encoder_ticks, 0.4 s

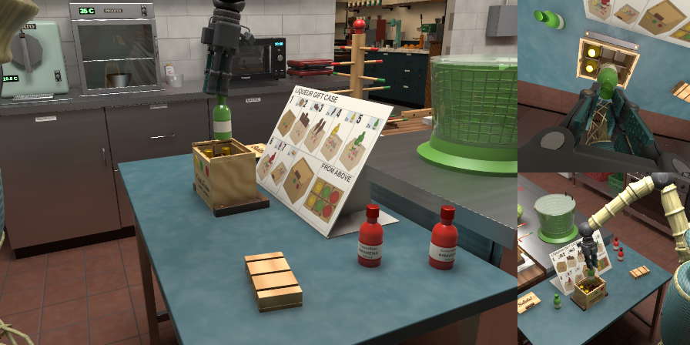R joints 152 22 18 111 -22 -58 57, 641 -191 292, -18 13 -98, -56 -83 0, 22. Torso joints 643. Base. Camera -126 -859 417, 77 55 -32, 57 -82 -2
3783,2296,2255,3310,1800,1383,2699,22,643,0,0,2048

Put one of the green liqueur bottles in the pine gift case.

3756,2299,2258,3275,1784,1375,2670,0,643,0,0,2048
